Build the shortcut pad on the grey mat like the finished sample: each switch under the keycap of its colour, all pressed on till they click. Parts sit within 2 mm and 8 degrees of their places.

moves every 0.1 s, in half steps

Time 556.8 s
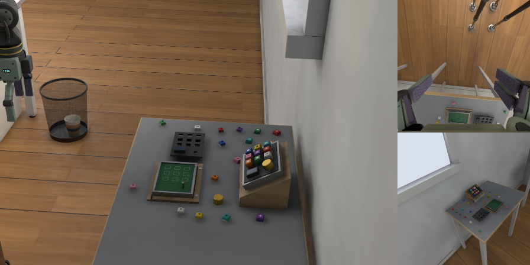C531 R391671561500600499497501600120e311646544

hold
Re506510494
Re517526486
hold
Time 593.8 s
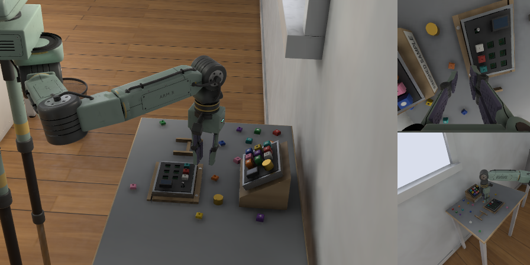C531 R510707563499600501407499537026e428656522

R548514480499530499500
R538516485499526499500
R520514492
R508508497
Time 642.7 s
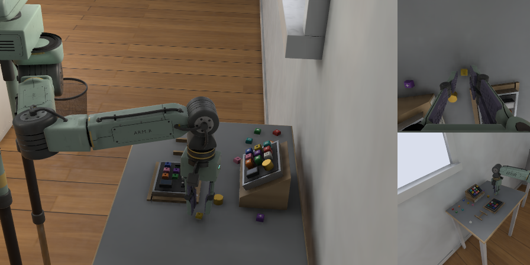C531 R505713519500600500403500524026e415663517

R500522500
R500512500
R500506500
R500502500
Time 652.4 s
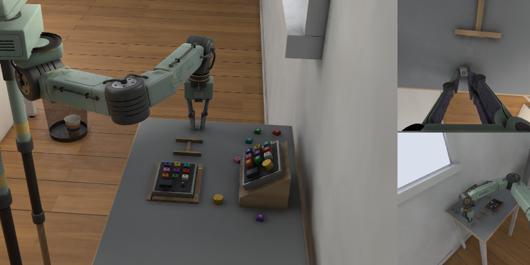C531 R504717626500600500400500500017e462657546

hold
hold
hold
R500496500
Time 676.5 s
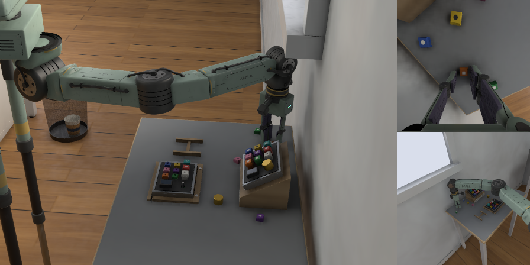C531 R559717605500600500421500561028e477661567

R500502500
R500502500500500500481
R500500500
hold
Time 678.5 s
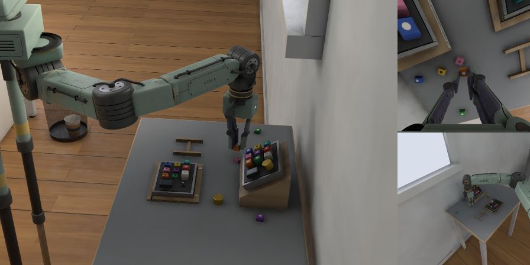C531 R530710586501600500409501542017e455656539

R401480437500478503500e410492432
R403480439500478503500e410494440
R404480440500480503500e407498446
R404480437501480501500e404502451
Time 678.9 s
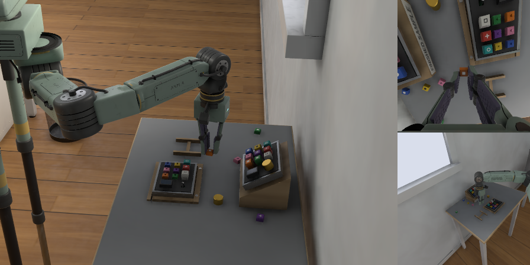C531 R510706573501600500404501528017e436655526

R404484437501480501500e397504456
R406490439500478503500e398508463
R408496442500480503500e400512470
R415500446500482503500e403514475
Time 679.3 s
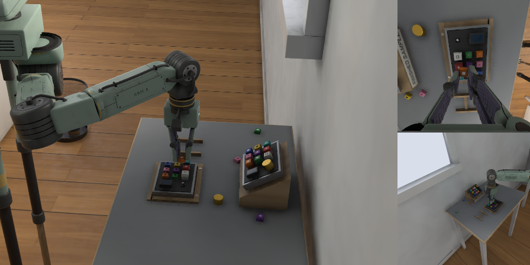C531 R491704561501600500401501514017e415656518

R432504457500486503500e422512484
R455506471500490500500
R476508484500494500500
R492506494
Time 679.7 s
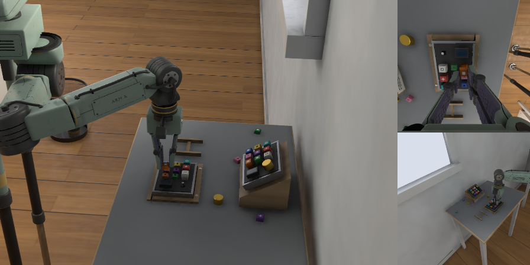C531 R483705556501600500400501508017e402659516

hold
hold
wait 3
R499512499
R499522499
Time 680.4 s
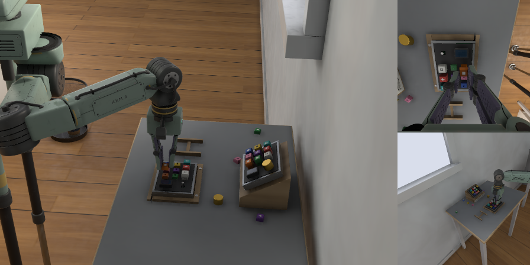C531 R483706556500600500400500508017e402659516

R500522500
R501512499
R500510500
R500510500
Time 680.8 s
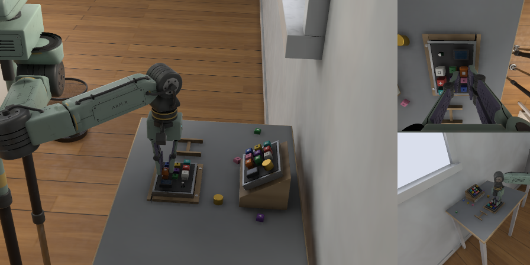C531 R483709556500600500400500508017e402662516

R500512500
R500514500
R500508500
R501500499500500500510
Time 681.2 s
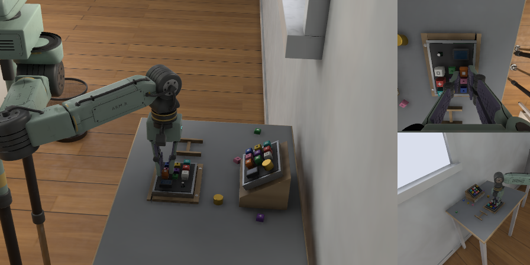C531 R482710556501600500400501508017e402662515

R501498499501500501506
hold
R500498500500500500500
hold
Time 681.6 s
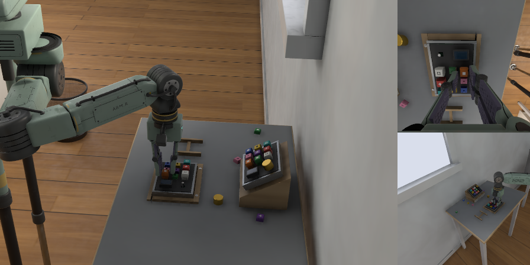C531 R483710556500600500400500508023e402662515

hold
R500486500e499486501
R501476501500502500500
R518476510500510500500
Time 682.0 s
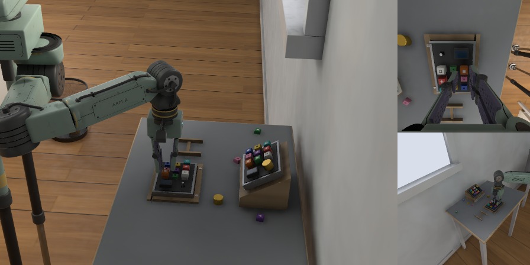C531 R483707556500600500400500509023e402660516

R539484520500518500505
R563492533500526500500
R576496540500532500500e585478520
R582498543500536500500e592476527
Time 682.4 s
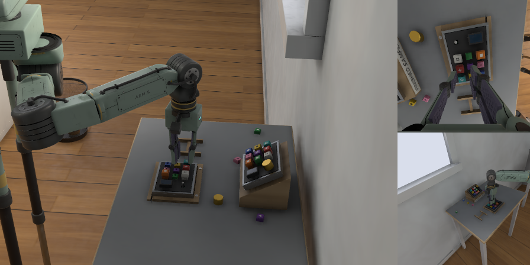C531 R496705563500600500404500528028e415657518

R583500544500536500500e589482530
R583504544500536500500e588490534
R586506544500536500500e586492539
R583508541499536499500e580494541
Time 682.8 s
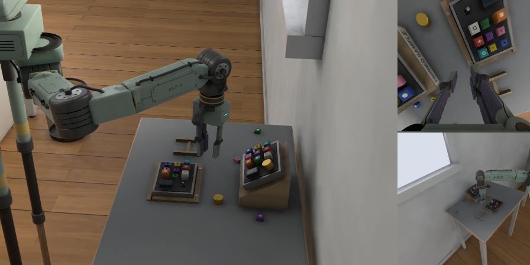C531 R514706572499600500414499552028e434654525

R582510543500536497500e578498544
R580514541500536497500e573504546
R576516540500534497500e569504547
R559518531499528499500
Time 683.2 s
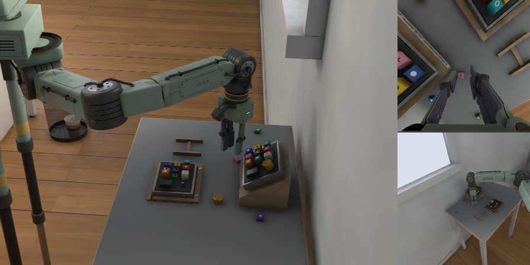C531 R530709580500600500430500571028e449654535

R539516520499518499500
R520512509500510500500
R508508503501504499500
hold
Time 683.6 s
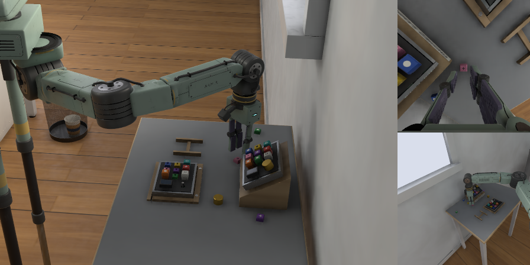C531 R533711582500600500434500576028e454655539

hold
hold
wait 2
R499516499500498500500
R499532499
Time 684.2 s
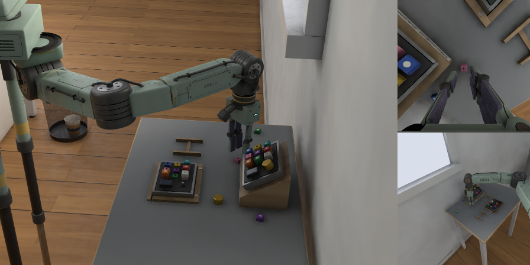C531 R533712582500600500434500575028e454656538

R500534500
R501524501
R500514500
hold
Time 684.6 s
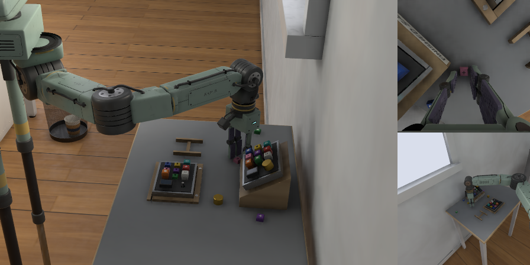C531 R533717582500600500434500575028e454659538

hold
R500500500500500500481
hold
hold
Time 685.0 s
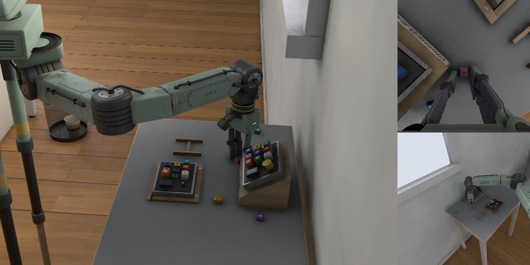C531 R533717582500600500434500575023e454659538

hold
hold
hold
hold
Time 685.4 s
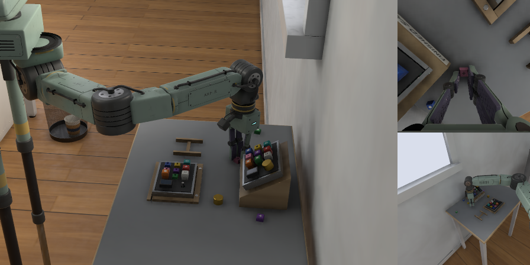C531 R533717582500600500434500575017e454659538

hold
R500498500
R500482500e500484503
R497466500500498500500
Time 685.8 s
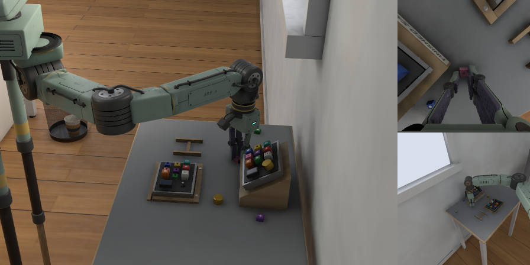C531 R533716582500600500434500575017e454658538

R483460494500490500500
R465466487500482500500
R446466477500474500500
R431466473500468500500e442482462
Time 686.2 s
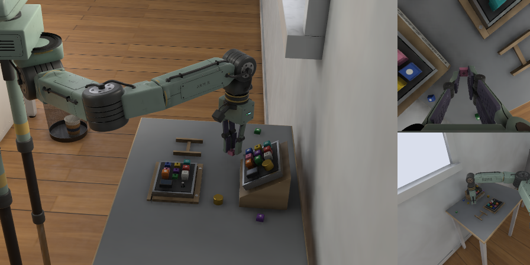C531 R527709580500600500426500567017e449655534

R421470468500464500500e430482457
R415478468501464501500
R414484467500464503500
R414490467500464503500
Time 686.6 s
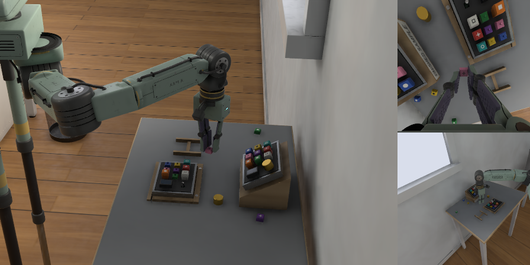C531 R510704573501600500411501546017e433653525

R415494466500464503500e422506467
R412498466501464501500e417508470
R414502467500464500500e414512473
R422508470500466500500e422520478
